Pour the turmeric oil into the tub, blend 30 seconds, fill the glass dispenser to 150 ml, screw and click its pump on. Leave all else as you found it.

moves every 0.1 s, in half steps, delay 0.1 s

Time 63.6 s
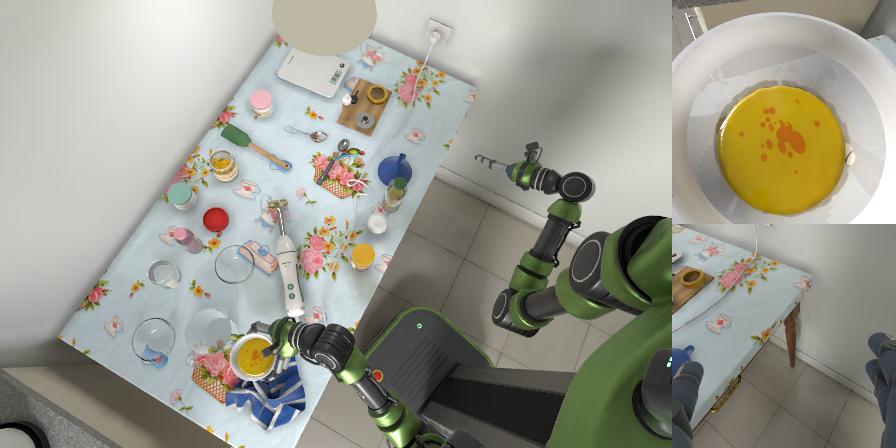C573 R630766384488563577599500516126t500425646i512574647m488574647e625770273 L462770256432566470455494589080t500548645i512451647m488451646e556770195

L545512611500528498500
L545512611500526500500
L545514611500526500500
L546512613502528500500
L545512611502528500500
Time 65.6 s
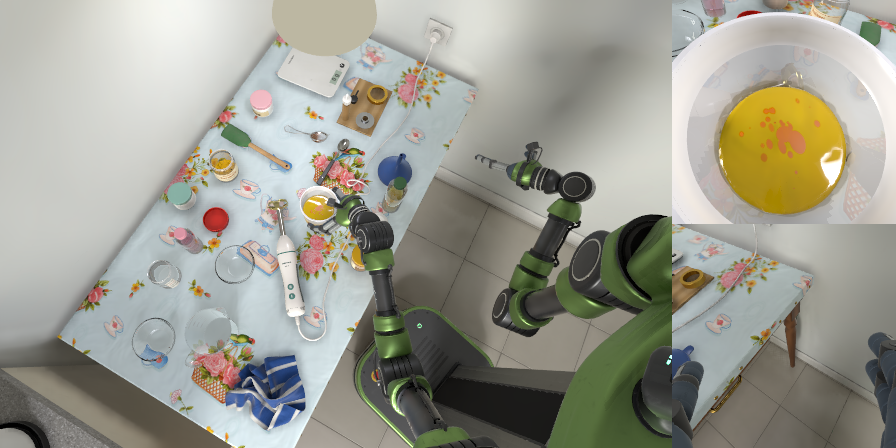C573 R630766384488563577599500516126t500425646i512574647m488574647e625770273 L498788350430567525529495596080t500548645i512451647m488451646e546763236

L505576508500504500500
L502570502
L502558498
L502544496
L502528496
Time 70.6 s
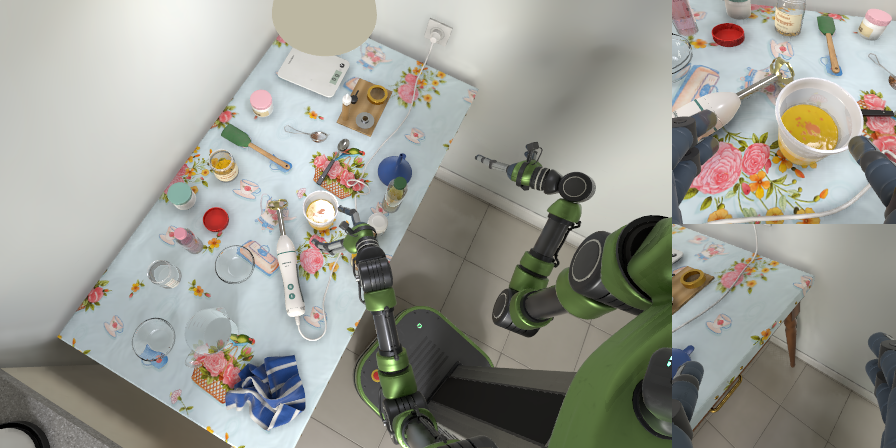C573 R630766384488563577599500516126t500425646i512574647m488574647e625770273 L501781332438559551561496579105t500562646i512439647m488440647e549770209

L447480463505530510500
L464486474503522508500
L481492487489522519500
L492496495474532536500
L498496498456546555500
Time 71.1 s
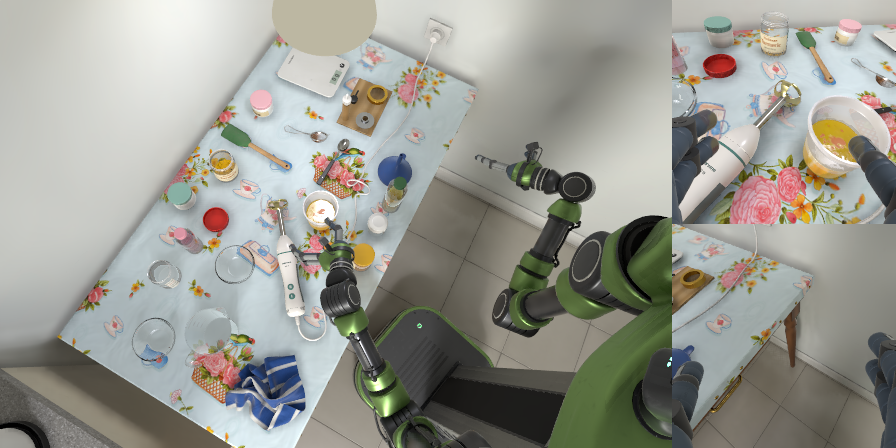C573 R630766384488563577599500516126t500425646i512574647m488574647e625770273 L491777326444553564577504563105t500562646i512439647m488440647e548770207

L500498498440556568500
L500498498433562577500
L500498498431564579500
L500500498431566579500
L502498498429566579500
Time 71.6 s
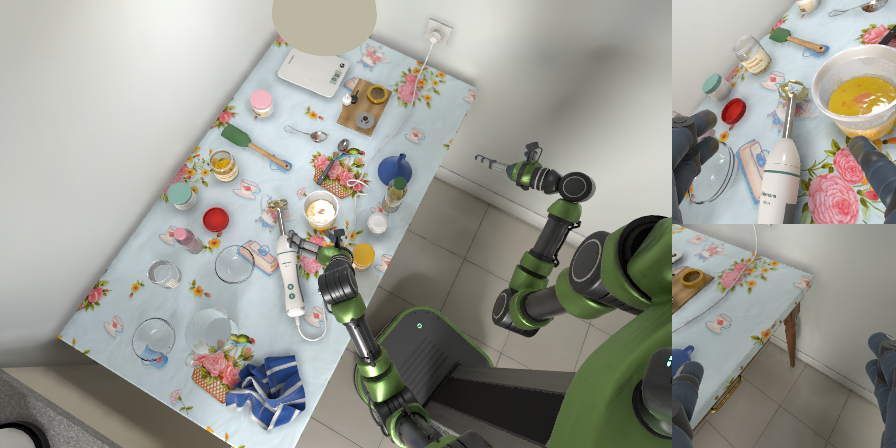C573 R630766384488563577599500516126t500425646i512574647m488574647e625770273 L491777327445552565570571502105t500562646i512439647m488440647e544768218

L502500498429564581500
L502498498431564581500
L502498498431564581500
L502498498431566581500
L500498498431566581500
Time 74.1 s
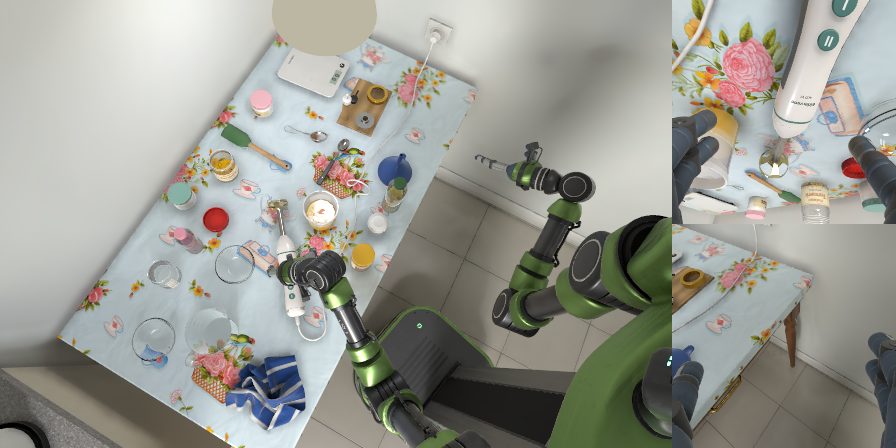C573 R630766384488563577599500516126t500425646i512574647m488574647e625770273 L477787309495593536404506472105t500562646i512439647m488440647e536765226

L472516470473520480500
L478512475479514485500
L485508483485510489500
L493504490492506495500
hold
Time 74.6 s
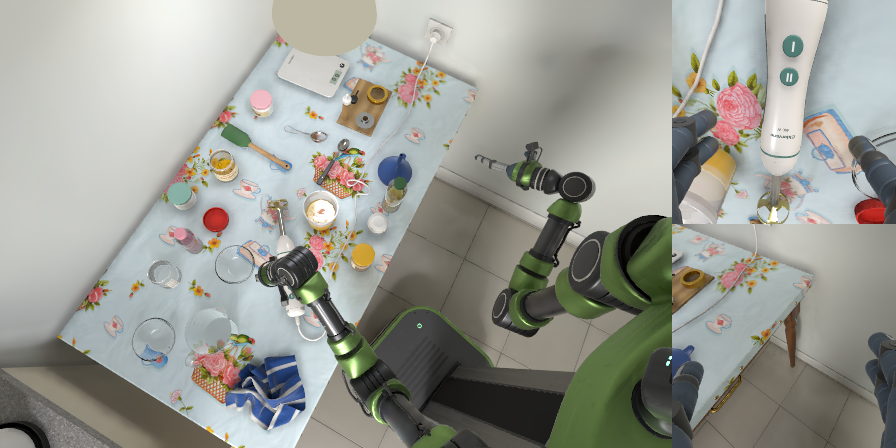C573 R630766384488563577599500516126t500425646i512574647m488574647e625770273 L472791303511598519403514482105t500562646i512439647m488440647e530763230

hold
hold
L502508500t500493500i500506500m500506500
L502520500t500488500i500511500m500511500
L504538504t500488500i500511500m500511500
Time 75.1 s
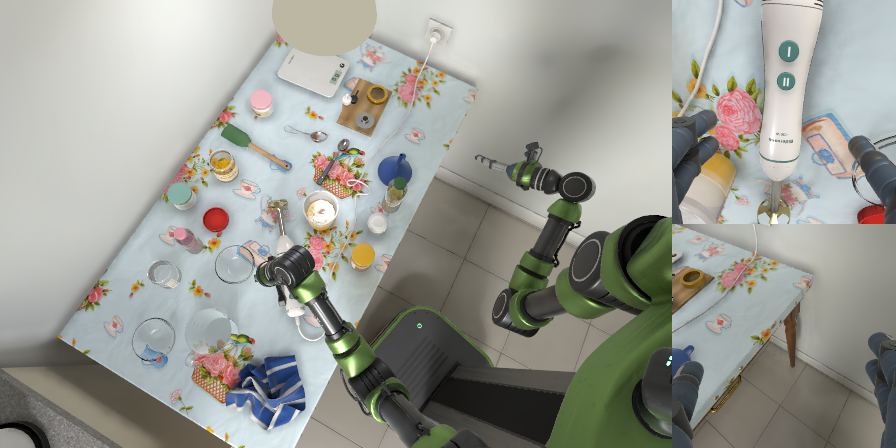C573 R630766384488563577599500516126t500425646i512574647m488574647e625770273 L472792303511598518403515483098t500558646i512443647m488443647e531763230

L506552506t500497500i500502500m500502500
L509562507t500484499i500513500m500512500
L511564507t500497500i500502500m500502500
L509554507t500482498i500514499m500515499
L506542506t500505500i500499500m500499500
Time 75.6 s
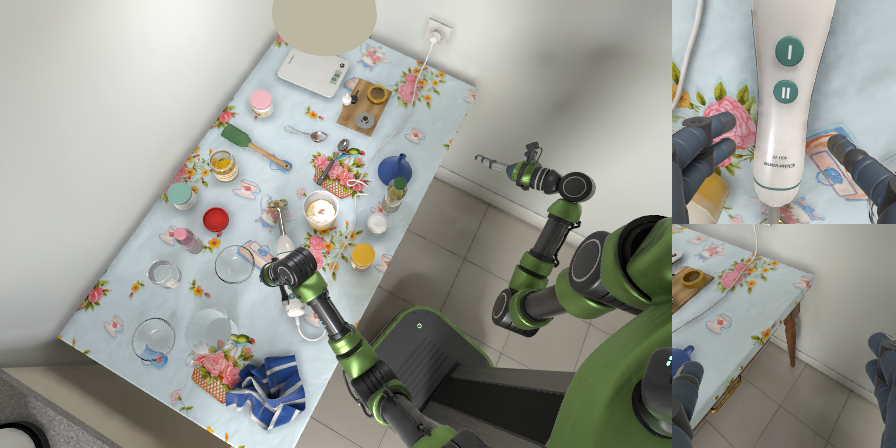C573 R630766384488563577599500516126t500425646i512574647m488574647e625770273 L474804305512598517403515483071t500543645i512455647m488455647e533764229

L504526504t500506500
L502516500i500495500
hold
hold
hold
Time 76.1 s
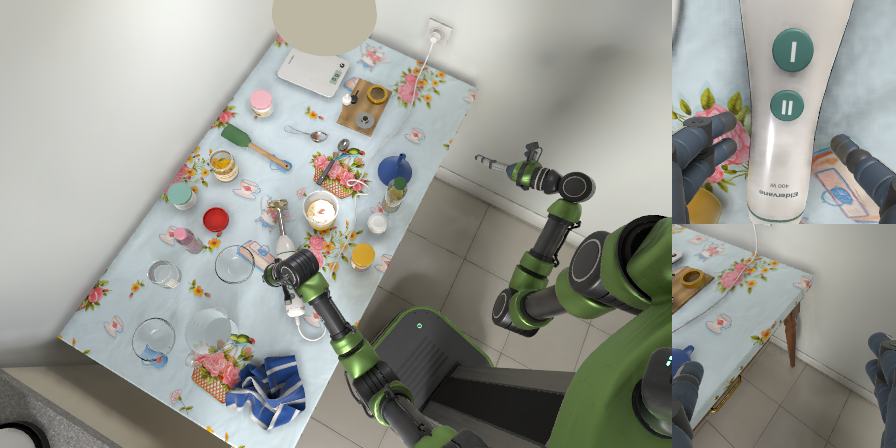C573 R630766384488563577599500516126t500425646i512574647m488574647e625770273 L474809306511598518403514483075t500547645i512454647m488455647e533764228

hold
hold
hold
L500498498
hold
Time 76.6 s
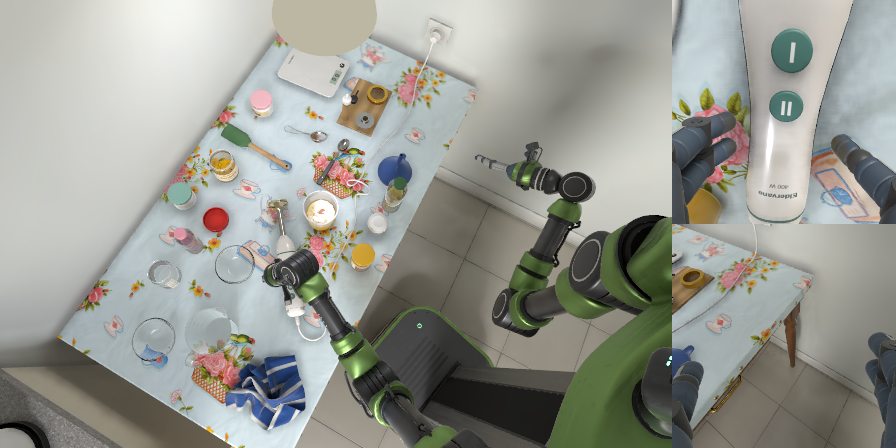C573 R630766384488563577599500516126t500425646i512574647m488574647e625770273 L474809306511598518403514483075t500547645i512454647m488454647e533764228

hold
Rt500508500i500492500m500492500 Lt500495500i500505500m500504500
Rt500512500i500488500m500488500
Rt500511500i500489500m500489500 Lt500495500i500505500m500505500
Rt500510499i500490499m500490499 Lt500495500i500505500m500505500
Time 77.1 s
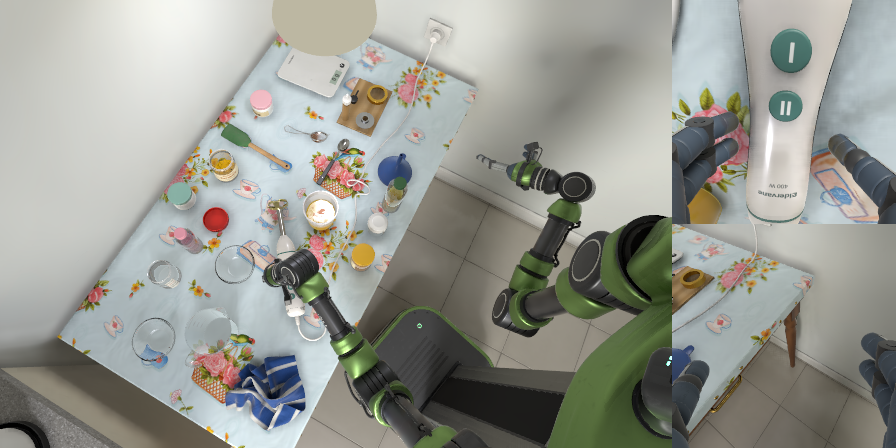C573 R630766384488563577599500516112t500435646i512564647m488564647e625770273 L474809306511598518403514483068t500543645i512458647m488457647e533764228

Rt500504500i500497500m500497500 Lt500495500i500505500m500505500
Rt500518501i500487501m500487501 Lt500495500i500505500m500505500
Rt500503500i500498500m500498500 Lt500495500i500505500m500505500
Rt500516500i500487500m500487500 Lt500495500i500505500m500505500
Rt500494499i500503499m500503499 Lt500495500i500505500m500505500
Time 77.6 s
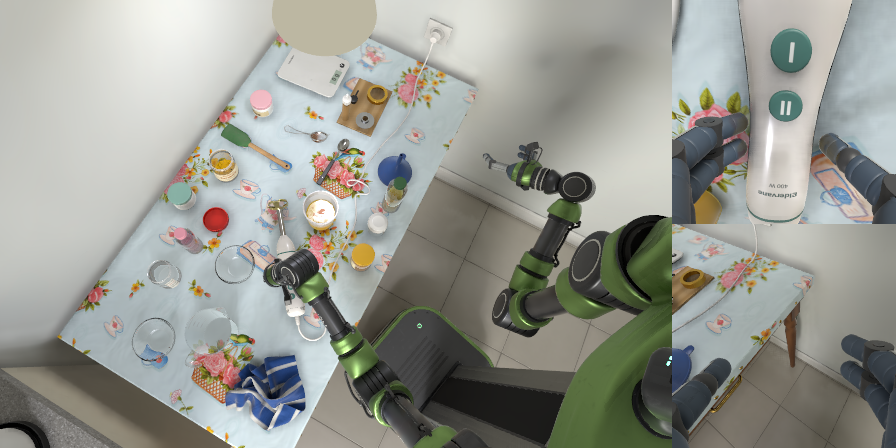C573 R630766384488563577599500516087t500448646i512553647m488553647e625770273 L474809306511598518403514483054t500536645i512465647m488464647e533764228

Lt500495500i500505500m500505500
Rt500491499 Lt500495500i500505500m500501500
Lt500495500i500505500
Lt500494499i500505499m500506499
Lt500480493i500516495m500518495
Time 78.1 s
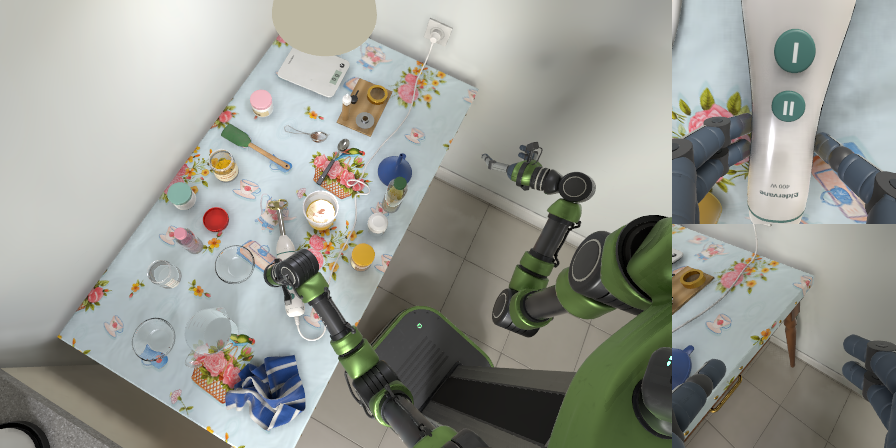C573 R630766384488563577599500516094t500444645i512555647m488555647e625770273 L474809306511598518403514483045t500530646i512470647m488467647e533764228

Lt500467485i500527491m500528491
Lt500464483i500529490m500531490
Li500530489m500532489
hold
L500494498
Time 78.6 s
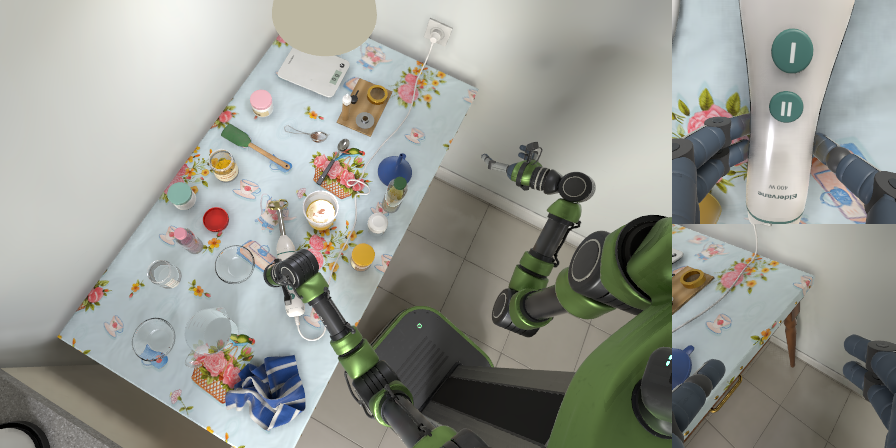C573 R630766384488563577599500516094t500443645i512555647m488555647e625770273 L474809306511598518403514483041t500528644i512471646m488469646e533764228

L500490498
L500476498
L500456498
L500430500
L502406500
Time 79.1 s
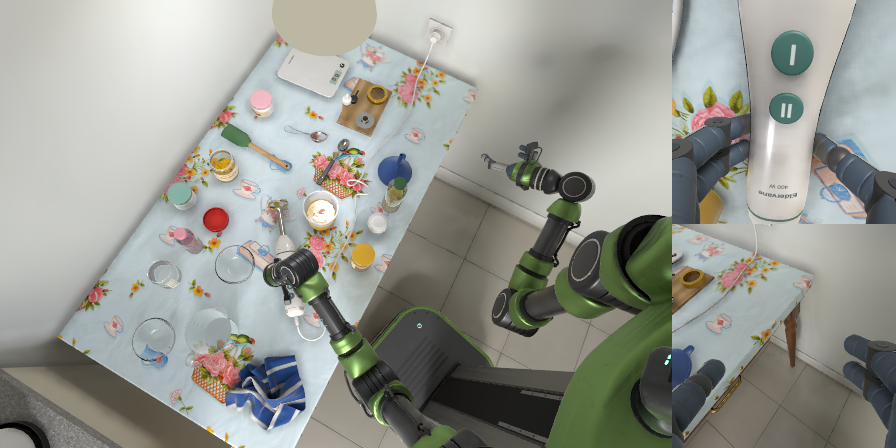C573 R630766384488563577599500516094t500443645i512555647m488555647e625770273 L474805306511598517403514483041t500528644i512471646m488469646e532764229

L500384502504498498500
L496380502506496496500
L489388509511492491500
L483404517517488485500
L478418526523484480500
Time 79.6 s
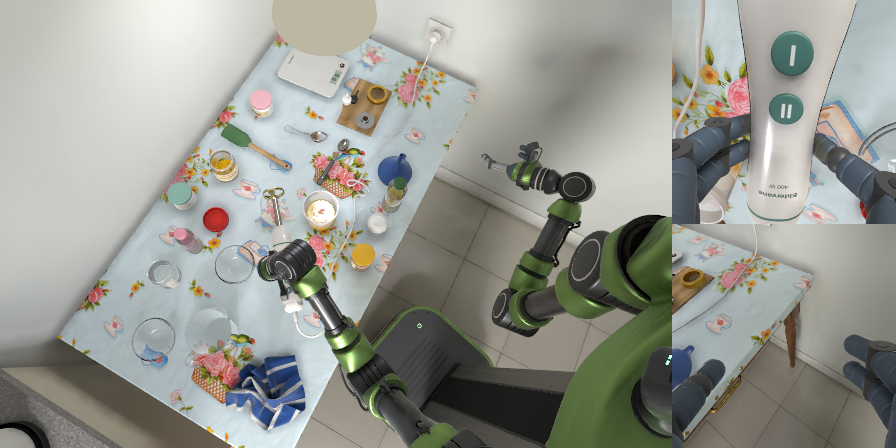C573 R630766384488563577599500516094t500443645i512555647m488555647e625770273 L472780308515596524404520480041t500528644i512471646m488469646e527760235

L474430530527480478500
L472438532530478476500
L474440532530478474500
L474440532532478474500
L474442532530478474500
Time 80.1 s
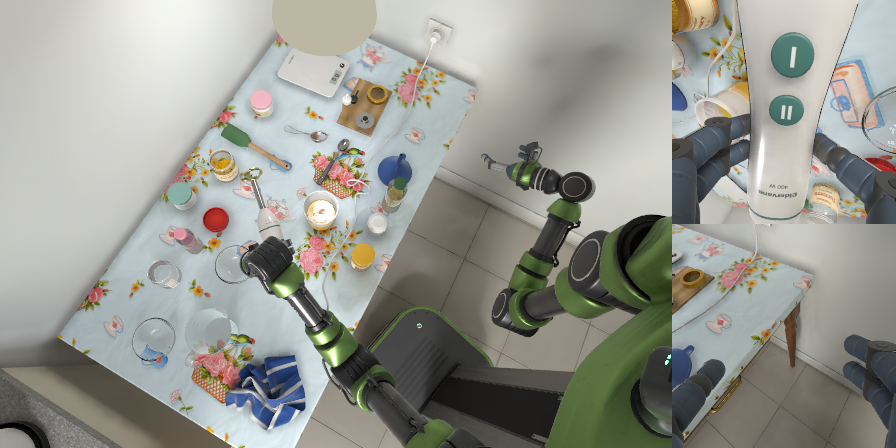C573 R630766384488563577599500516094t500443645i512555647m488555647e625770273 L467768315525586545413540472041t500528644i512471646m488469646e517755239

L474446532530476474500
L476450532528476472500
L480454527526476470500
L482460525522476468500
L483464523520476467500
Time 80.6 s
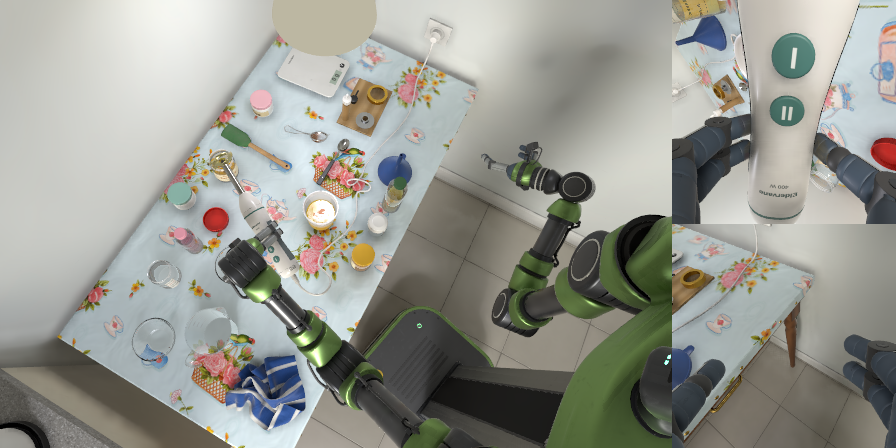C573 R630766384488563577599500516094t500443645i512555647m488555647e625770273 L462757323532567567430564469041t500528644i512471646m488469646e510751240

L484466525520478467500
L484466525520478467500
L483466523520476467500
L487466523520476467500
L493468522518478465500
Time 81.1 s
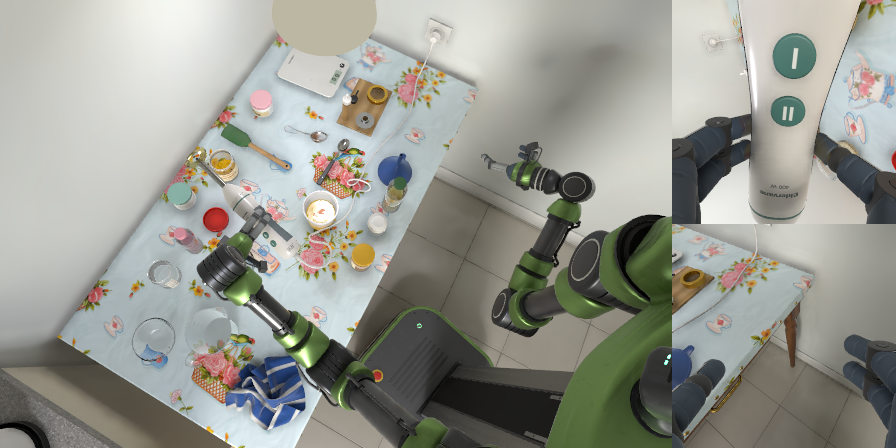C573 R630766384488563577599500516094t500443645i512555647m488555647e625770273 L458750330534548581455584469041t500529644i512471646m488470646e505748240

L502470524516478463500
L512472525514480463500
L520474525509480461500
L524474524509482461500
L526474524507482459500
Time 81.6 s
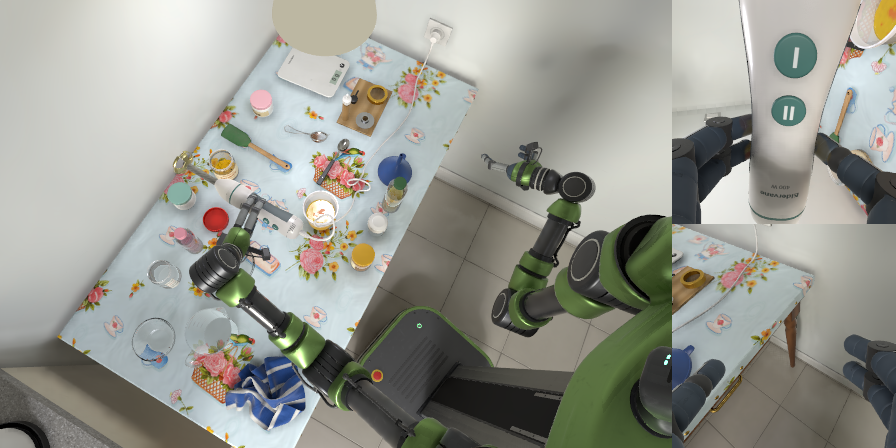C573 R630766384488563577599500516094t500443645i512555647m488555647e625770273 L459744336530530591486595473041t500529644i512472646m488470646e505747240

L528474524507482459500
R496498494502498502500 L528474524507482459500
R487494491502494502500 L530474524507482459500
R469488482506488506500 L532474524505484460500
R448482471511480509500 L538472526503486458500
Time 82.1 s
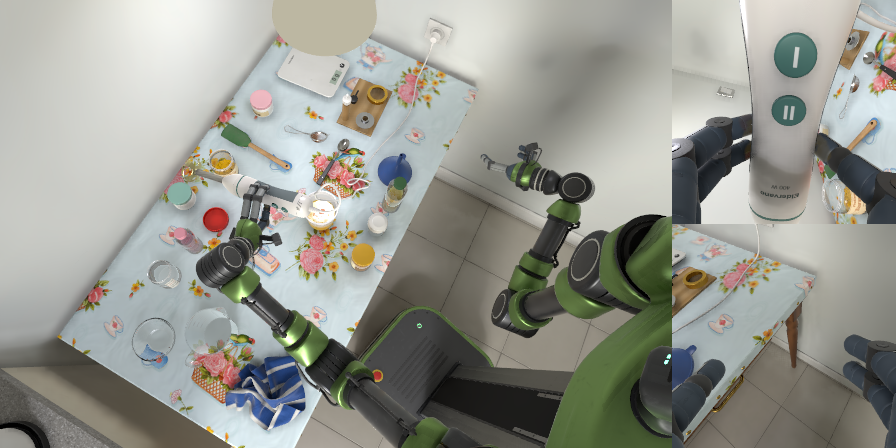C573 R628766383486562577598500518094t500443645i512555647m488555647e624770271 L465739343524516596521596479041t500529644i512472646m488470646e507748240

R425478461515472513500 L542470525501486458500
R411472452517464515500 L546468525497488458500
R402470448517462517500 L550468525497490458500
R398468447519460517500 L552468525497492456500
R396468447519460519500 L552468525497492456500
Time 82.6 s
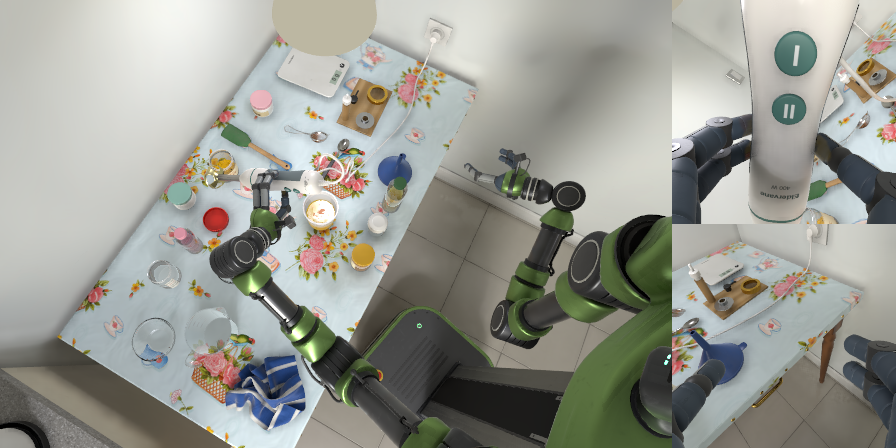C573 R609760374462551577591507541094t500443645i512555647m488555647e622768262 L474733349519510598553583482041t500529644i512472646m488470646e510749242

R396470447519460519500 L552468525495492456500
R398470449519460519500 L549468521495492456500
R398470449519460517500 L547470517493494456500
R398470449519460517500 L543472509493496456500
R396470449519458519500 L538474501491498458500
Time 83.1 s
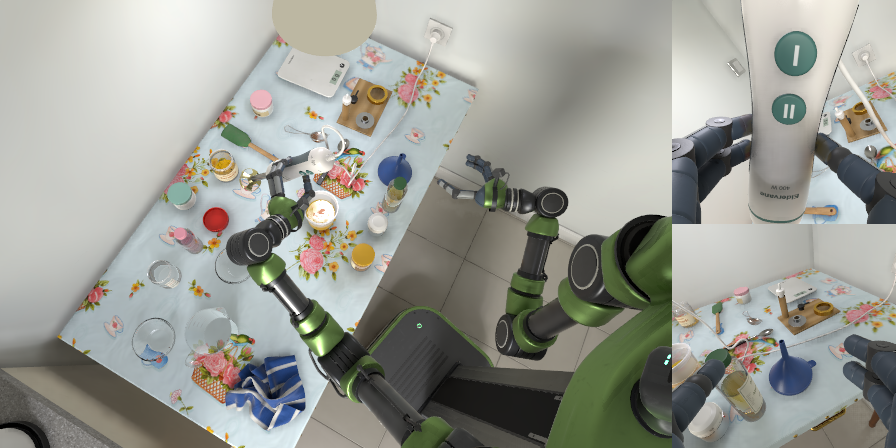C573 R585753362434533568574510567094t500443645i512555647m488555647e626767256 L485727355515508598579559483041t500529644i512472646m488470646e514750244

R396470449519458519500 L534476494489500459500
R397468451519460519500 L531478488487502457500
R397468451517460517500 L529478488487504457500
R397468451517460517500 L529478488487504457500
R401470452517462517500 L529478488487504459500
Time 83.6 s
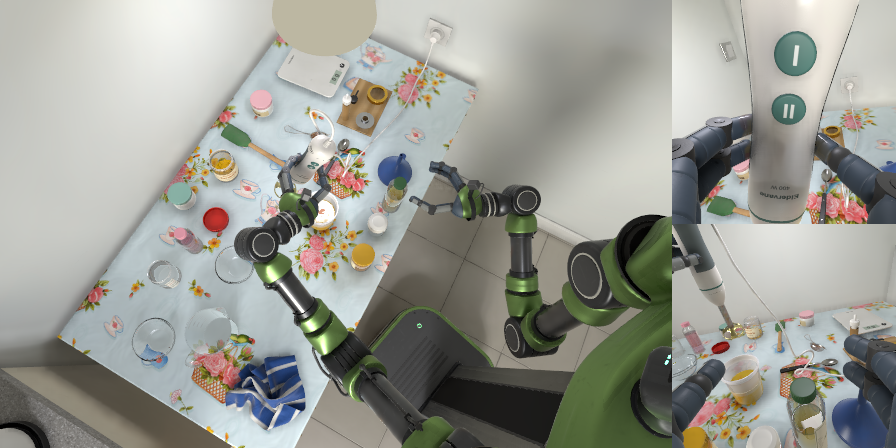C573 R558745350411513544545506589094t500443645i512555647m488555647e632768261 L493723354520512597594524478041t500529644i512472646m488470646e515750244

R409472456517464517500 L527480488488502463500
R425478463515470513500 L521482489492502468500
R446482472511478509500 L515484491495502478500
R467490482506486506500 L512490493497502486500
hold
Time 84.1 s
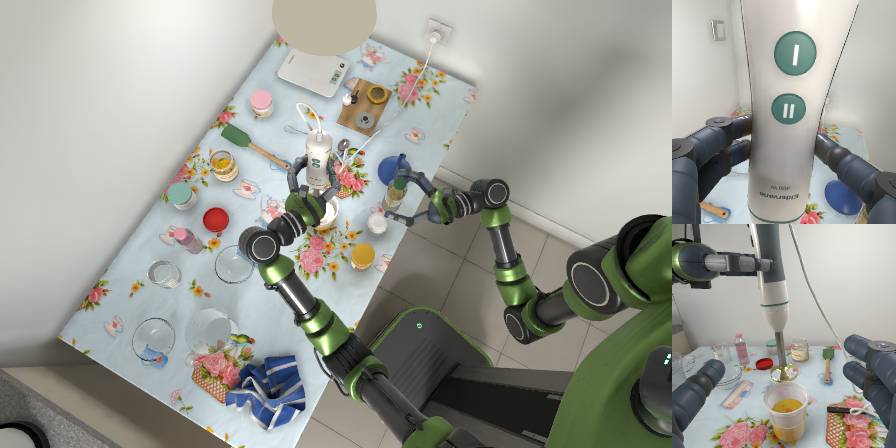C573 R543741342404501526526501596094t500443645i512555647m488555647e633769269 L497720352524514596597502475041t500529644i512472646m488470646e516751244

hold
hold
hold
hold
R502496496
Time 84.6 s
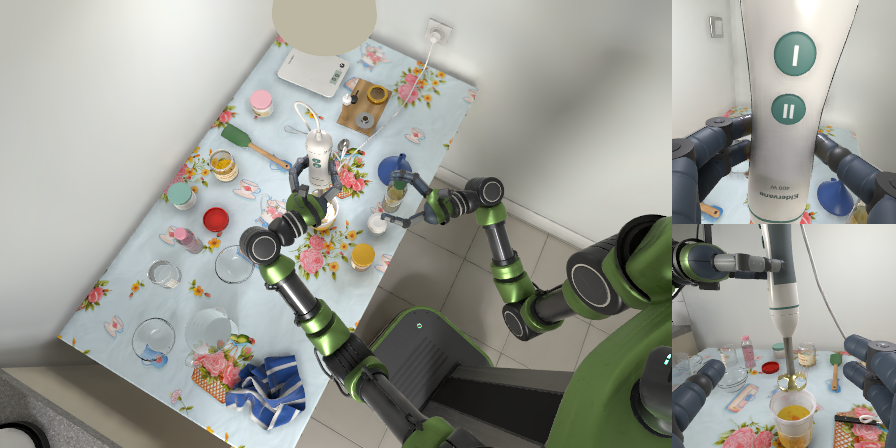C573 R542741342403500524524500597094t500443645i512555647m488555647e632770270 L497720352525514596597500475041t500529644i512472646m488470646e516751244

hold
hold
hold
Rt500504500i500496500m500496500 L502504496
Rt500512500i500488500m500488500 L502518496
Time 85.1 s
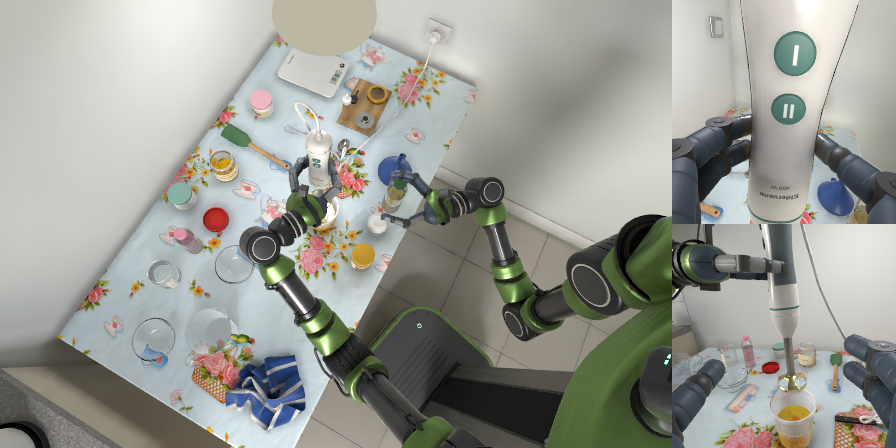C573 R542740342403500525525500597093t500444645i512554646m488554646e632770270 L497720352525514596597500475041t500529644i512472646m488470646e516751244

Rt500512500i500488500m500488500 L502540494
Rt500512500i500488500m500488500 L502558494
Rt500510500 L502576494
R500498498t500502500i500497500m500497500 L502586496
R492498501t500510499i500492500m500492500 L504584496
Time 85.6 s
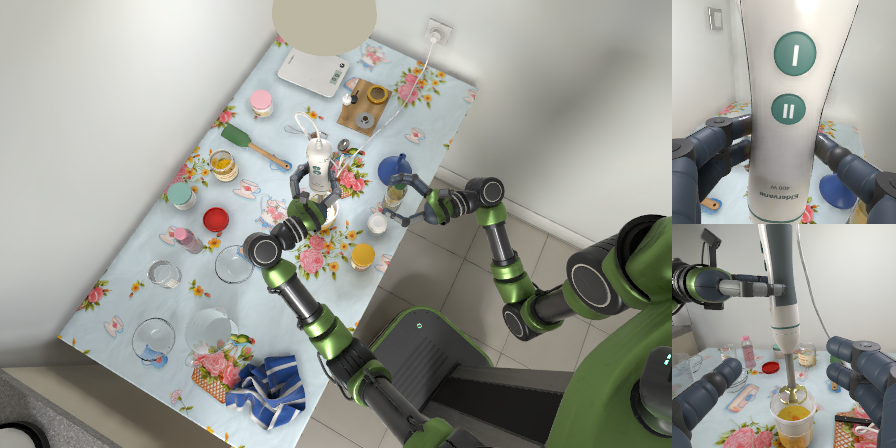C573 R542740342403500525525500597062t500460645i512540647m488540647e632770270 L497732352525514596597500475041t500529644i512472646m488470646e519755240

R482498503t500499500i500499500m500499500 L502576496
R458498509 L502564496
R437498514t500496500 L502554498
R409498520 L502546498
R393500525 L502542498
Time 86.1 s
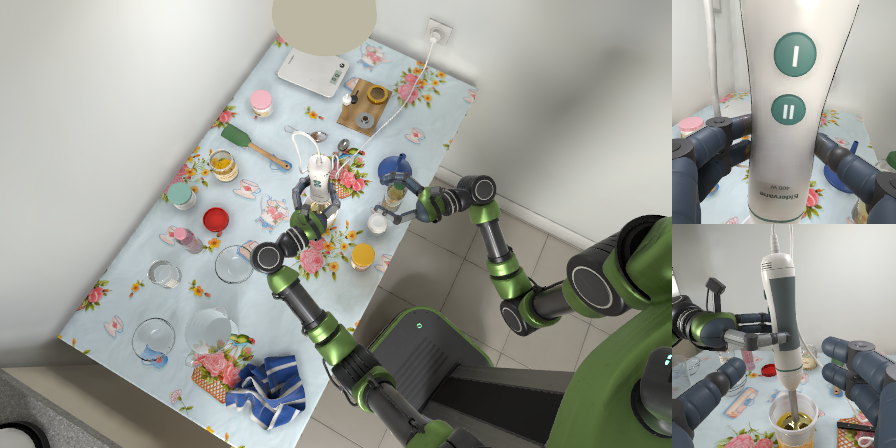C573 R531740344403500524524500597061t500460645i512538647m488538647e630770277 L497750352525514596597500475041t500529644i512472646m488470646e521757237

R386498528 L502536496
R388498528 L502530496
R399496523 L502520496
R413498520 L502512498
R435498514
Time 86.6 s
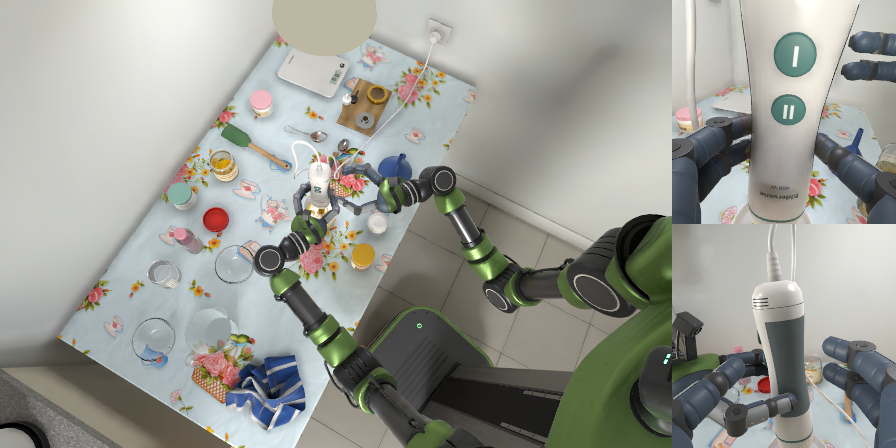C573 R509741350403500524524500597061t500460645i512538646m488538646e618769292 L497757351525514596597500475041t500529644i512472646m488470646e522758236

R455498511
R472498506
R484496501
R492498499
hold
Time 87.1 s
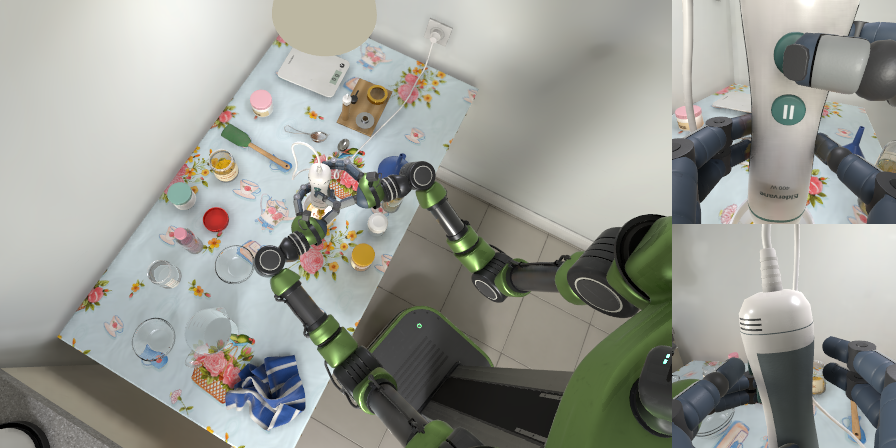C573 R500741352403500525525500597061t500460645i512538646m488538646e614768295 L497757352525514596597500475041t500529644i512472646m488470646e522758236

hold
hold
hold
hold
hold
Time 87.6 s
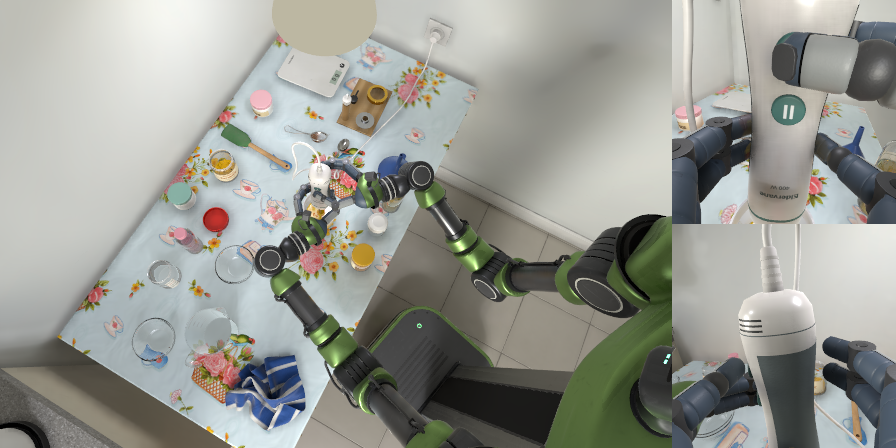C573 R499741352403500525525500597061t500460645i512538646m488538646e614768295 L497757351525514596597500475041t500529644i512472646m488470646e522758236

hold
hold
hold
hold
hold
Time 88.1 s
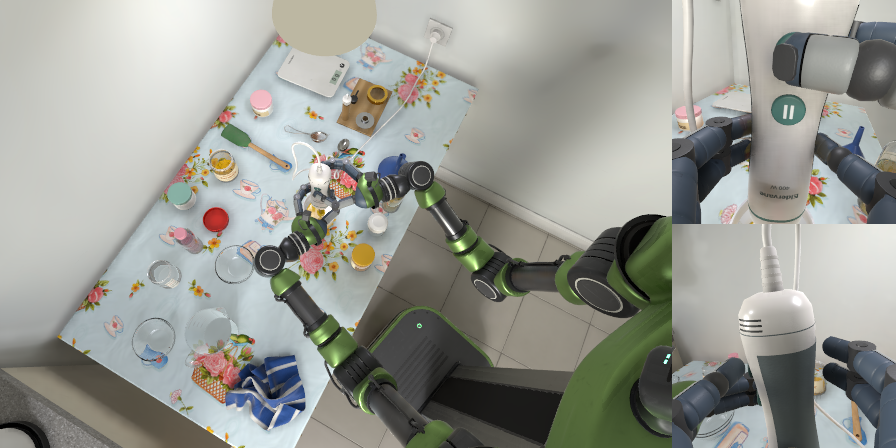C573 R499741352403500525525500597061t500460645i512538646m488538646e614768295 L497757352525514596597500475041t500529644i512472646m488470646e522758236

hold
hold
hold
hold
Rt500505500i500495500m500495500
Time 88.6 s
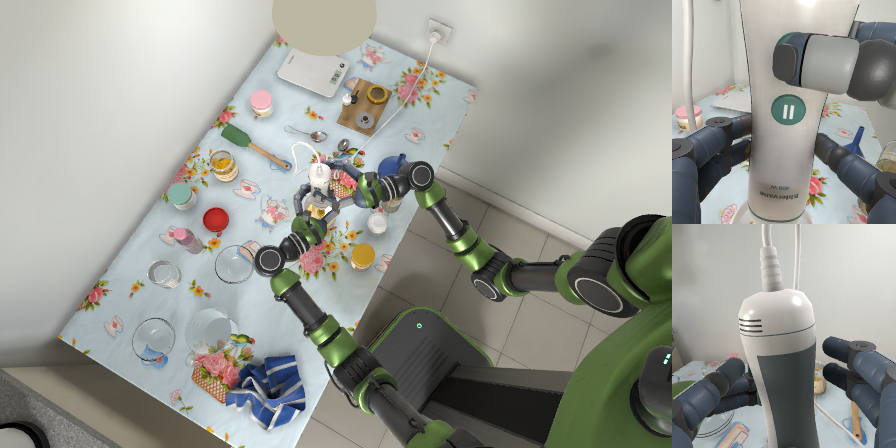C573 R499741352403500525525500597061t500460645i512538646m488538646e614768295 L497757352525514596597500475041t500529644i512472646m488470646e522758236

hold
Rt500505500i500495500m500495500
Rt500505500i500495500m500495500
Rt500505500i500495500m500495500
Rt500500501i500495500m500495500
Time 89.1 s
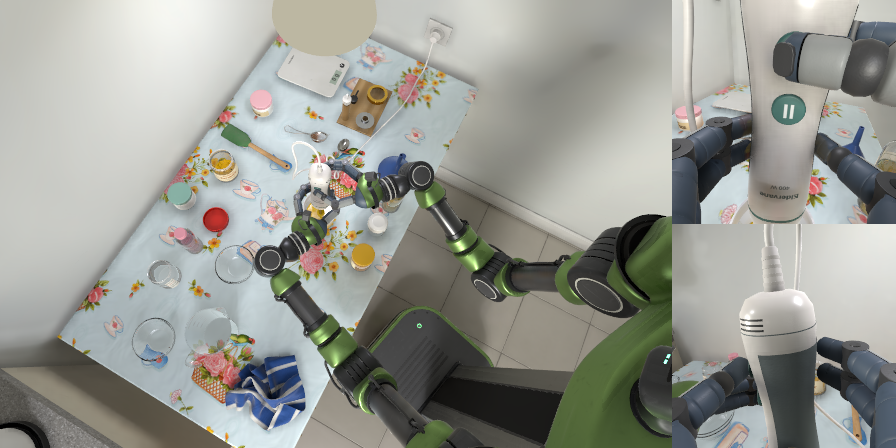C573 R499741352403500524524500597048t500466645i512532647m488531647e614768295 L497757352525514596597500475041t500529644i512472646m488470646e522758236

Rt500499500i500501500m500495500
Rt500504500i500498500m500499500
Rt500511498i500494499m500495499
Rt500517496i500488498m500491498
Rt500517495i500487497m500488497
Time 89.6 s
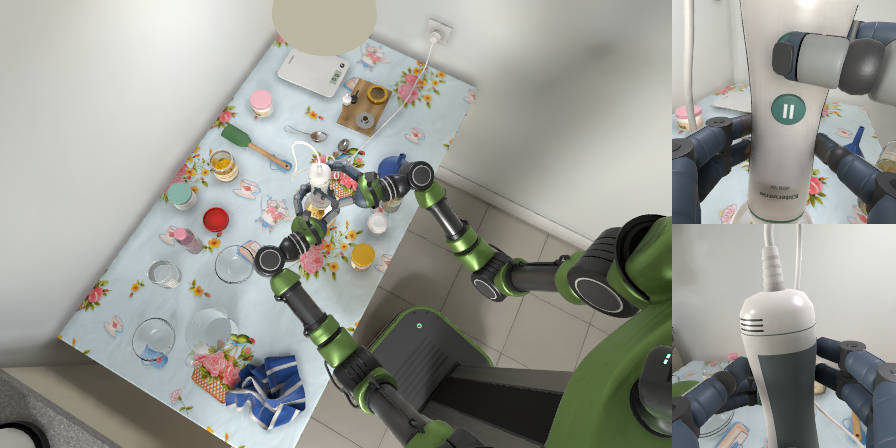C573 R499741352403500525525500597044t500469645i512531647m488530647e614768295 L497757352525514596597500475041t500529644i512472646m488470646e522758236

Rt500516496i500485497m500486497
hold
hold
Rt500516496
hold
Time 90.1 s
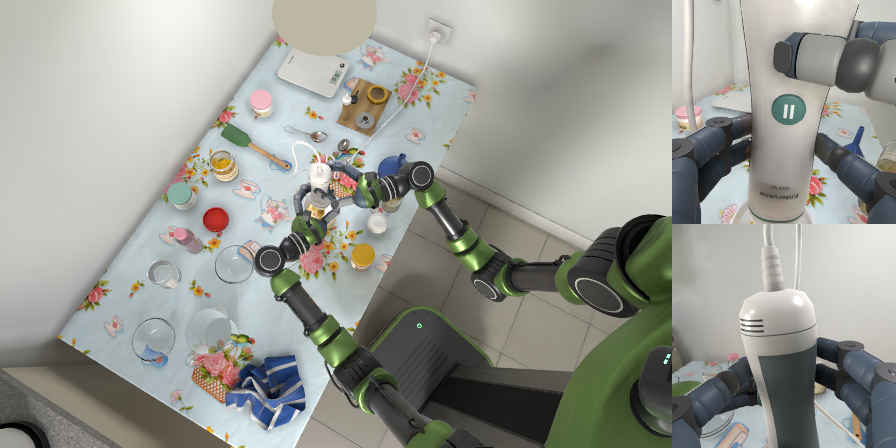C573 R499741352403500525525500597042t500470645i512530647m488529647e614768295 L497757352525514596597500475041t500529644i512472646m488470646e522758236

hold
hold
hold
hold
hold
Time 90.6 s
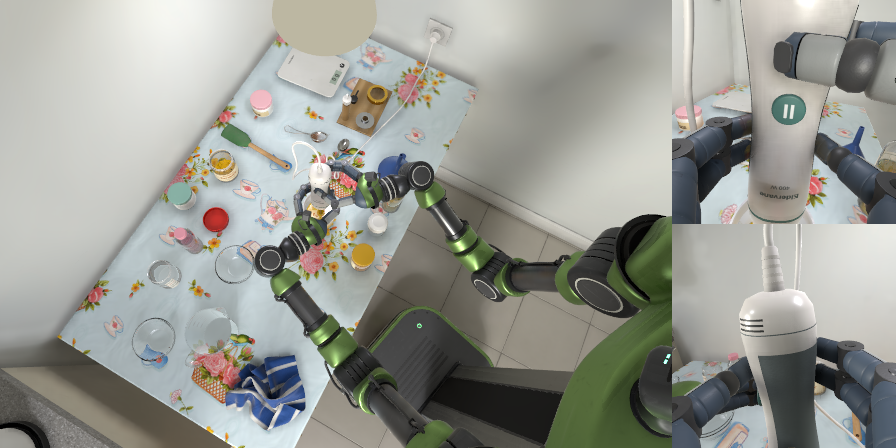C573 R499741352403500525525500597042t500470645i512530647m488529647e614768295 L498757352525514596597500475041t500529644i512472646m488470646e522758236

hold
hold
hold
hold
hold
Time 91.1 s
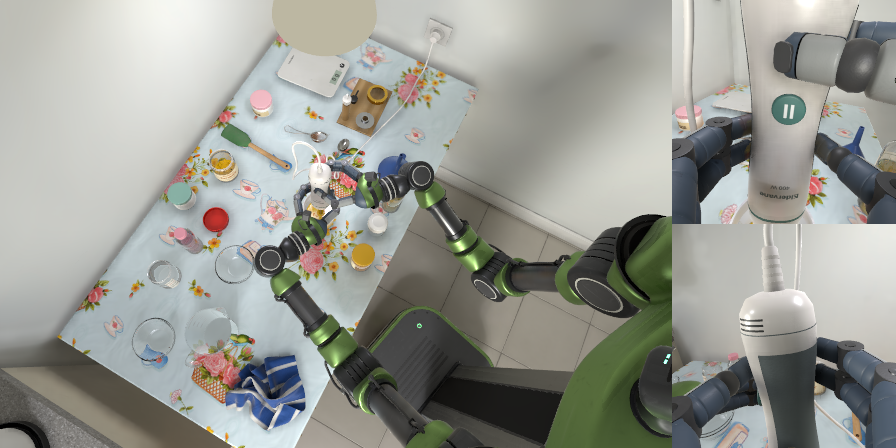C573 R499741352403500525525500597042t500470645i512530647m488529647e614768295 L497757352525514596597500475041t500529644i512472646m488470646e522758236

hold
hold
hold
hold
hold
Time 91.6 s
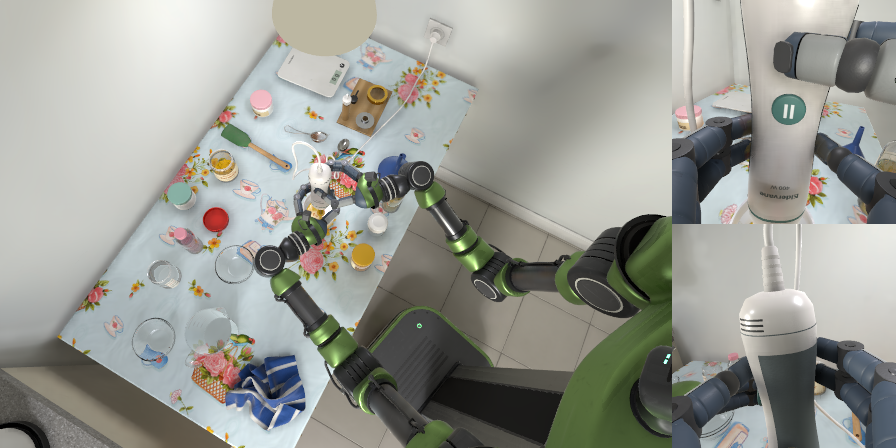C573 R499741352403500525525500597042t500470645i512530647m488529647e614768295 L497757352525514596597500475041t500529644i512472646m488470646e522758236

hold
hold
hold
hold
hold
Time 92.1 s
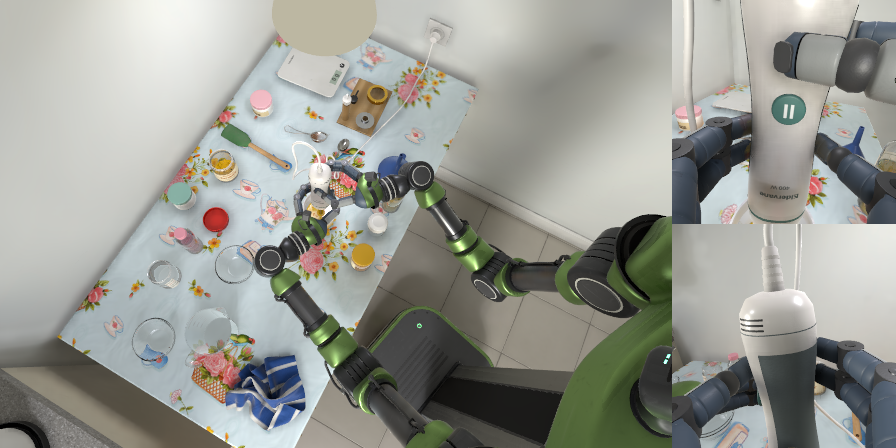C573 R499741352403500525525500597042t500470645i512530647m488529647e614768295 L497757352525514596597500475041t500529644i512472646m488470646e522758236

hold
hold
hold
hold
hold
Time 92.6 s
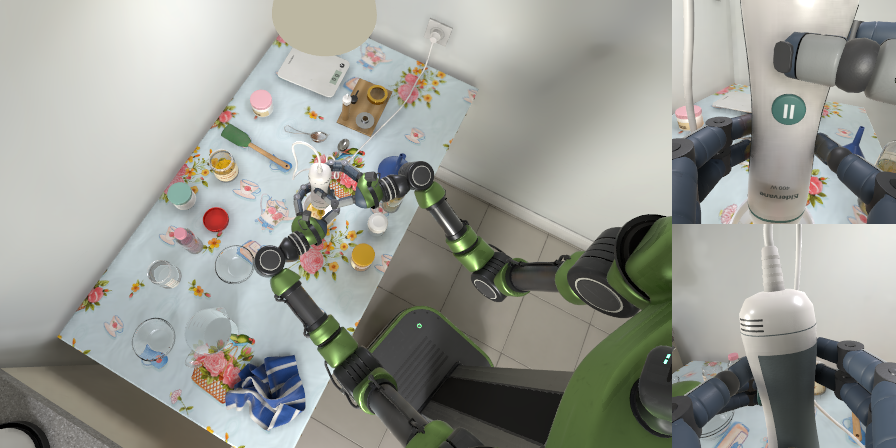C573 R499741352403500525525500597042t500470645i512530647m488529647e614768295 L497757352525514596597500475041t500529644i512472646m488470646e522758236

hold
hold
hold
hold
hold
